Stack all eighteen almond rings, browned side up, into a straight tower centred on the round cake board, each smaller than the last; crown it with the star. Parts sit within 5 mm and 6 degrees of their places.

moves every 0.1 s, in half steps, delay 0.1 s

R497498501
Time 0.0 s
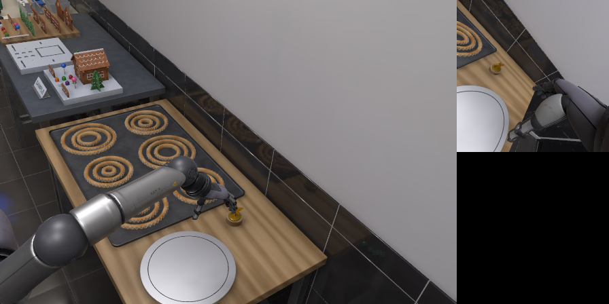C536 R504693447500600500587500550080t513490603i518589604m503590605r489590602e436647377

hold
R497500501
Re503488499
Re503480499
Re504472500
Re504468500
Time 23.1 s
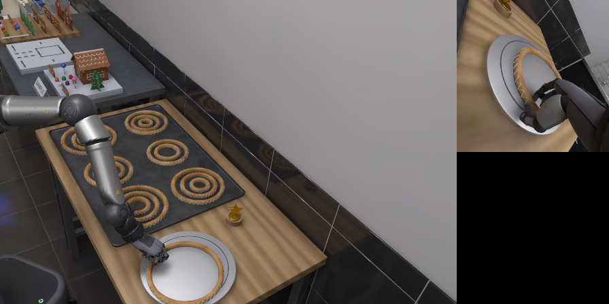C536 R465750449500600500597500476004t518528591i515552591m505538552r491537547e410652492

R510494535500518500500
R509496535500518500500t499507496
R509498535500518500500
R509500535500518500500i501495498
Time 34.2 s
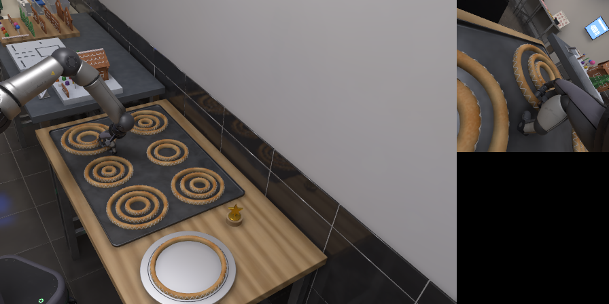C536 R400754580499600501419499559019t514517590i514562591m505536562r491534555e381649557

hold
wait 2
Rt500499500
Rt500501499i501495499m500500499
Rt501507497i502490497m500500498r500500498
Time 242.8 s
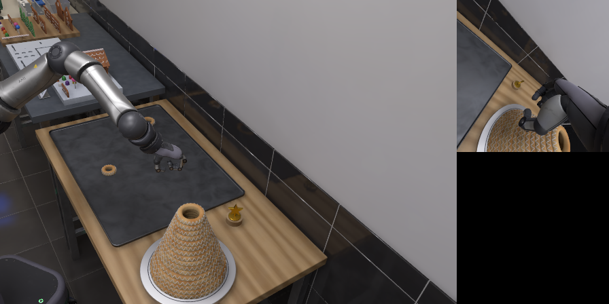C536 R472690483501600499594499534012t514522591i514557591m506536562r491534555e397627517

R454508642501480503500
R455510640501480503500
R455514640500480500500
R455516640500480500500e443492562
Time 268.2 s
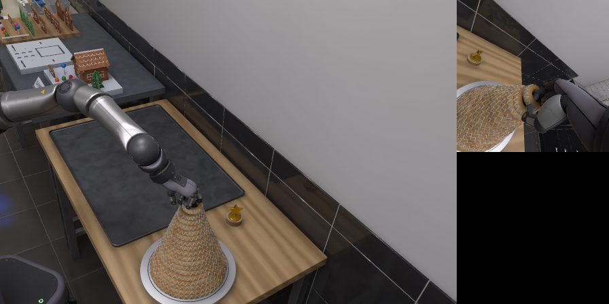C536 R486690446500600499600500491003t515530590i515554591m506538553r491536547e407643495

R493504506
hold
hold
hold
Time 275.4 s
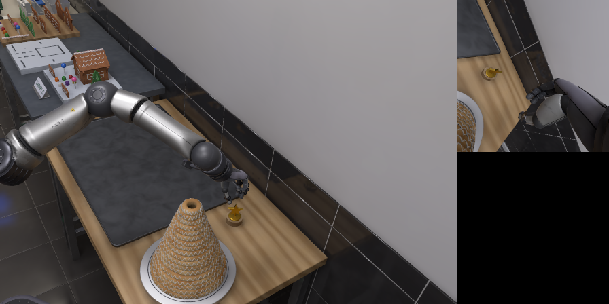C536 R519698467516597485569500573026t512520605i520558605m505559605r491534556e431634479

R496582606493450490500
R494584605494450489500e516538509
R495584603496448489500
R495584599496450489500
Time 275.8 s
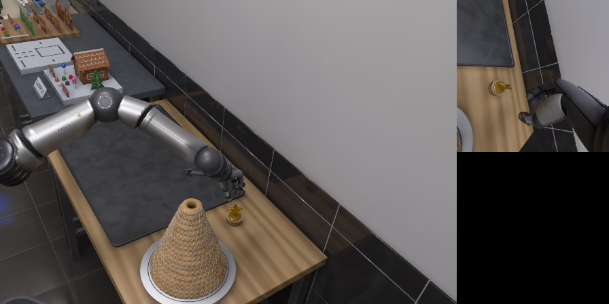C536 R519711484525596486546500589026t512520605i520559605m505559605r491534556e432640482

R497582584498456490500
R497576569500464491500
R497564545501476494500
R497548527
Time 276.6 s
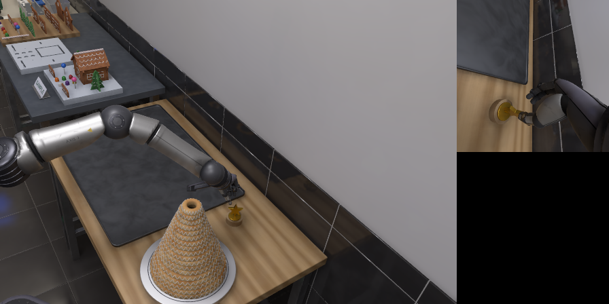C536 R519729500534594493520500598026t512520605i520559605m505559605r491534556e437653483

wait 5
R496496498
hold
hold
hold
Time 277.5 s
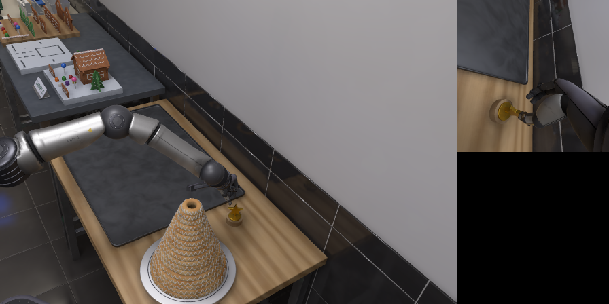C536 R519729500534594493520500598026t512520605i520559605m505559605r491534556e437653483

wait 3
R505512494500488500500
R514528489500476500500
R521544488500466500500
R523552488500464500500
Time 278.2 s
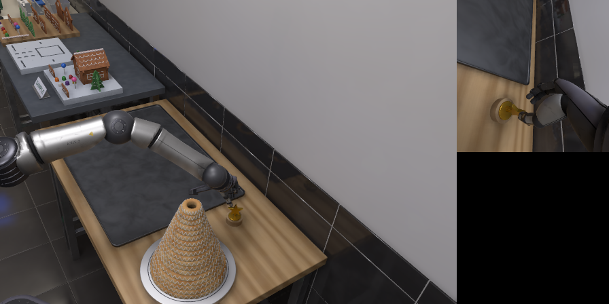C536 R520732499534594496513500599026t512520605i520559605m505559605r491534556e438656481

R519546493500472500500
R511536494
hold
R501508498
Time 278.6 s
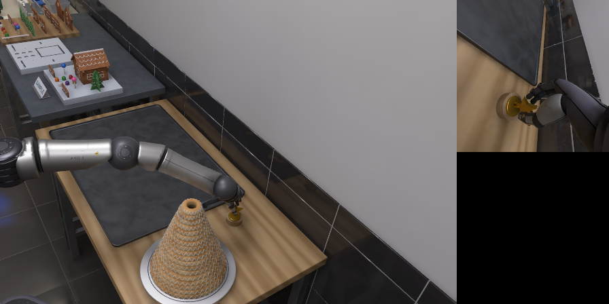C536 R524739498534594500499500600026t512520605i520559605m505559605r491534556e442670472

hold
hold
hold
hold
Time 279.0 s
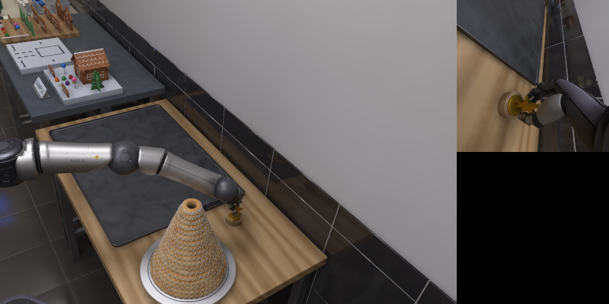C536 R524740498534594501498500600026t512520605i520559605m505559605r491534556e443673471

Rt500506500i500496500m500496500
Rt500507500i500495500m500495500
Ri500495500m500495500
Rt500506500i500495500m500495500
Rt500505500i500495500m500495500
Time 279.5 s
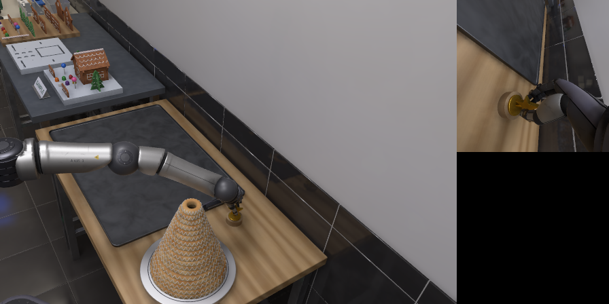C536 R524740498534594501498500600015t513526605i520554605m505554605r491534556e443673471

Rt500505500i500495500m500495500
Rt500506500i500495500m500495500
Rt500506500i500494500m500495500
Rt500504498i499498499m500499499
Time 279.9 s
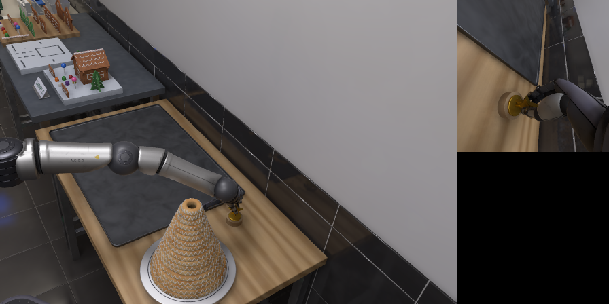C536 R524740498534594501498500600005t512531605i521549606m505549606r491534556e443673471

Rt501509496i499497498m500497498r500500499
Rt502515494i498495498m499494497r500500497
Rt502516494i498493497m499493496
hold
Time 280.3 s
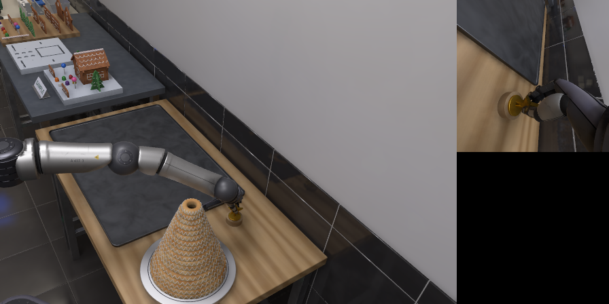C536 R524740498534594501498500600003t513532604i520548606m505548605r491534554e443673471

R496490500t502514495m500493497r500500498
R496480500r500500498
R496462500
R496442498500502500500r500500498
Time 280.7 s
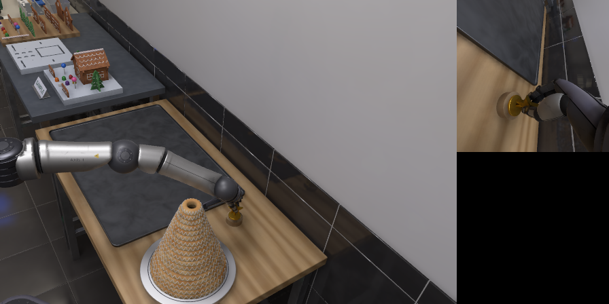C536 R524739498534594501498500600003t512532604i519548605m506548605r491534551e443672471

R494416495500510500500
R488394488500520500500
R478378475498530499500r500501498
R469370462498536499500
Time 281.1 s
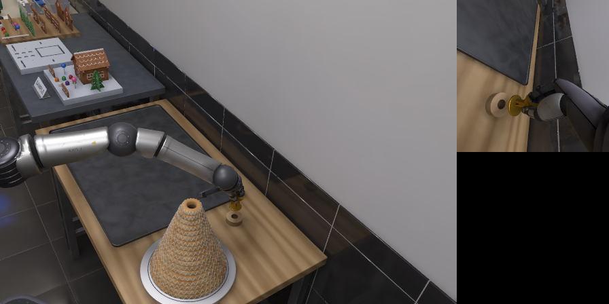C536 R523726497534594499504500600003t513532605i519548605m506548605r491534550e441661475

R463368450498540499500
R460368447500542500500r500501498
R459370444500544500500e434394521
R457372444500544500500
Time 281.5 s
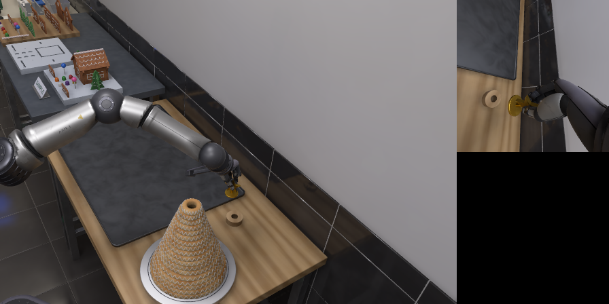C536 R518706490533594491526500597003t513532605i519548605m506548605r491536547e433640481

R456374443500544500500
R455376440500544500500
R451382434500544500500
R447388428500544500500
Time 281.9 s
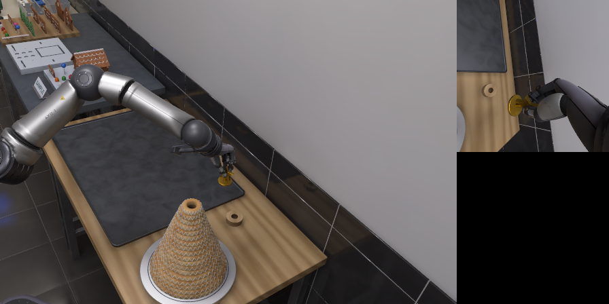C536 R511686480530594484548500588003t513532605i519548605m506548605r491536547e422626484

R438402417500544500500
R433420411500544500500
R426448401500542500500
R423472397500542500500
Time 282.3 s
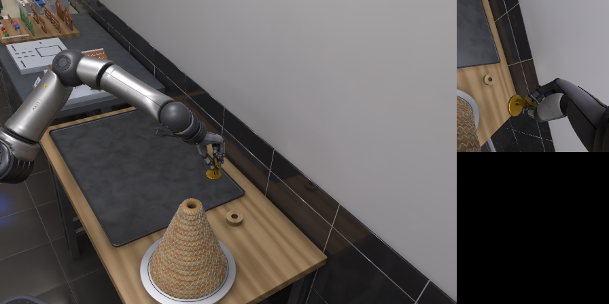C536 R502671467525594477568500574003t513532605i519548605m506548605r491536547e411619487

R429494404497536501500
R438508417497530501500e474484499
R456516443e485488495
R471520463500510500500
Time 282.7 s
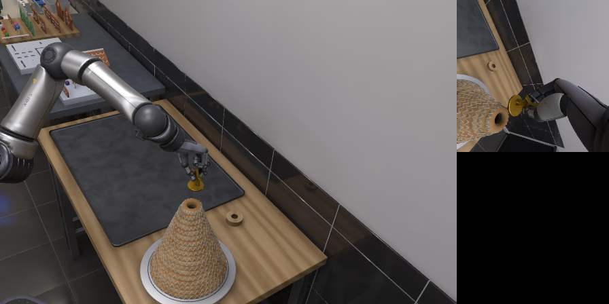C536 R491670452520594472581500559003t513532605i519548605m506548605r491536547e404615488

R482516481
hold
hold
hold
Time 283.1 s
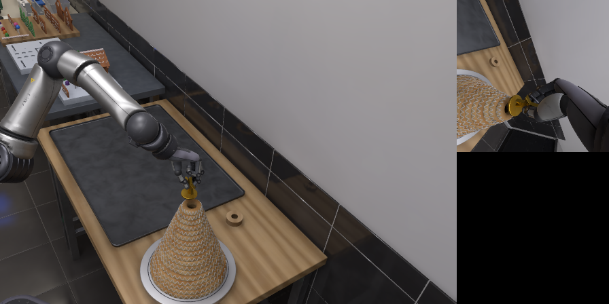C536 R488673449520594472582500557003t513532605i519548605m506548605r491536547e403614487

hold
Rt501514495i500494498
hold
hold
R507504490500496500500
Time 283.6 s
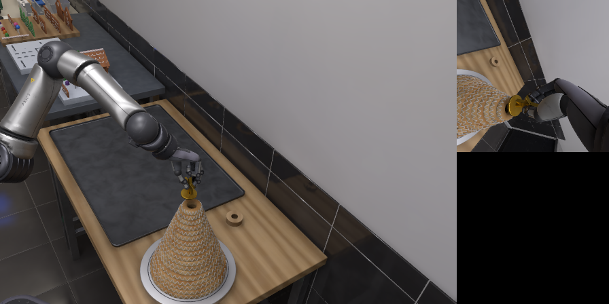C536 R488673449520594472582500557003t512532605i520548605m506548605r491536547e403614487

R513512482502494501500
R513522480502492501500
R508526486502492501500
R501526494
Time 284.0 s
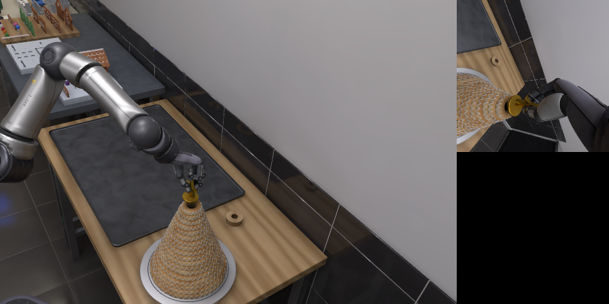C536 R490674447520594473581500559003t512532605i521548605m506548605r491536547e406614485

R498522499
hold
hold
hold
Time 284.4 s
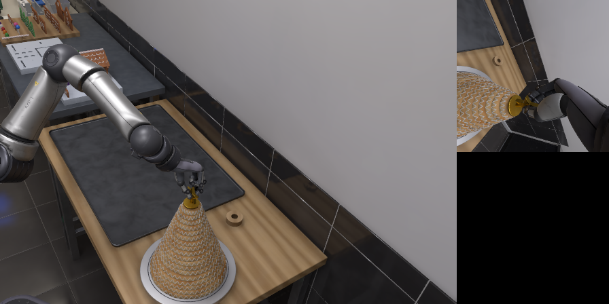C536 R490678446520594474579500561003t512532605i521548605m506548605r491536547e408614483

hold
hold
R497500501t501507498i499497499m499496498
Rt500501500i500499500m500499500
R497498501t500499500i500502500m500502500
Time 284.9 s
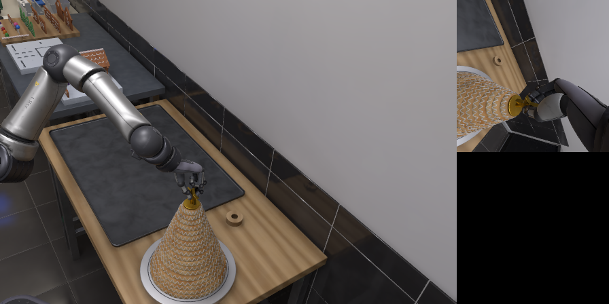C536 R491679446520594474579500561003t512532605i521548605m506548605r491536547e408614483

R497494501t500498500i500503500m500503500
R497490503t500497500i500504500m500504500
R494482504t500492500i500507500m500507500r500499502
R491468509t500487500i500512500m500512500r500499504
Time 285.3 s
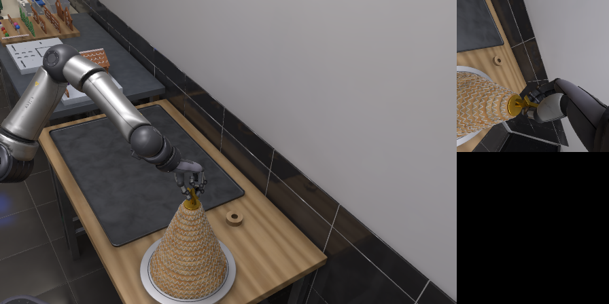C536 R491678446520594474579500561009t512529605i521551605m505551605r491536547e408614483

R486452511r500499504
R474436514i499506500r500499505
R459426512r500499505
R442430507
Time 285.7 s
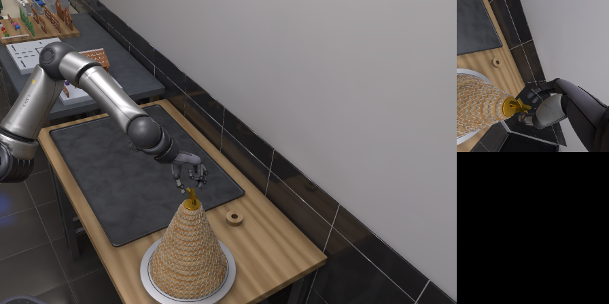C536 R489672447520594474579500561032t512517605i520562605m506563605r491534551e405613485

R431440497r500500502
R435458493
R447472491
R466484493
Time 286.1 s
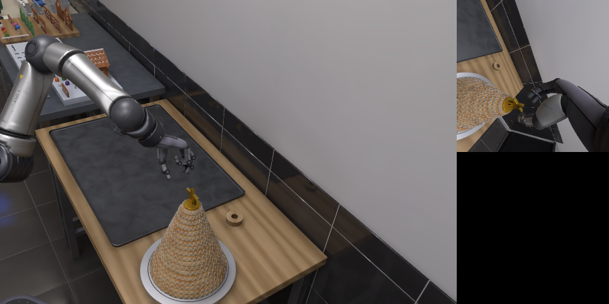C536 R480662448521594474579500561034t512516605i520563605m506563605r491534555e396611487

hold
R491496500
hold
hold
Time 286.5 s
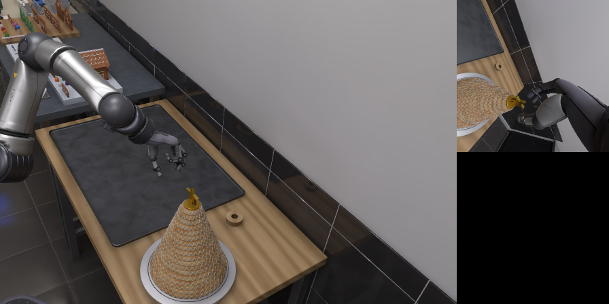C536 R476660447520594474579500561034t512516605i520563605m506563605r491534555e393610488

hold
hold
hold
hold
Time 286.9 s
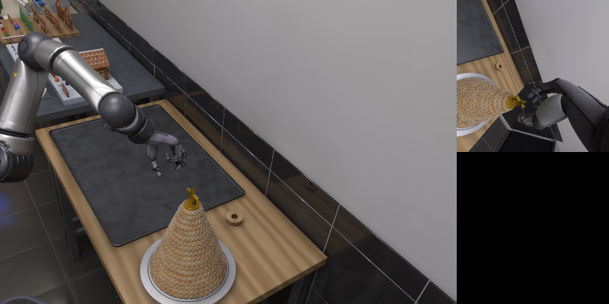C536 R475660447520594474579500561034t512516605i520563605m506563605r491534555e392610488

hold
hold
hold
hold
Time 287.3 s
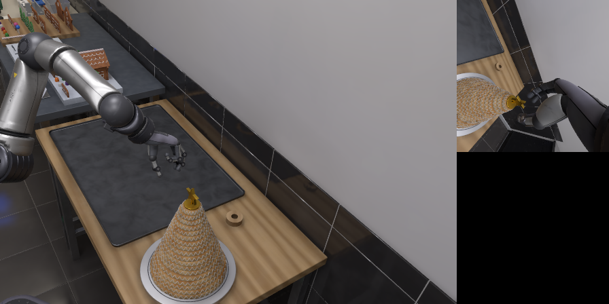C536 R475660447520594474579500561034t512516605i520563605m506563605r491534555e392610488

done
